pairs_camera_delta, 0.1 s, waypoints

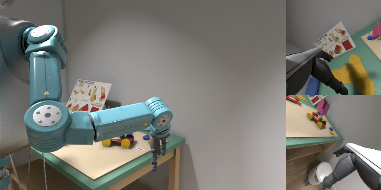R 51 222 743, 0 98 18, 25 -18 95, 96, tips 15 -12 123, 21 106 124, 4 106 125. L -565 -50 1199, 0 98 18, -34 17 -92, 96, tips 15 12 123, 21 -106 124, 4 -106 125. Base. Camera 462, 0 -98 -18

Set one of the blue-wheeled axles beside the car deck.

R: position x=+0 y=+29 z=+6 | L: rotation rx=-0.2 ry=-0.5 rz=-0.1 | base forward=+0 left=+1 turn_left=+0.1
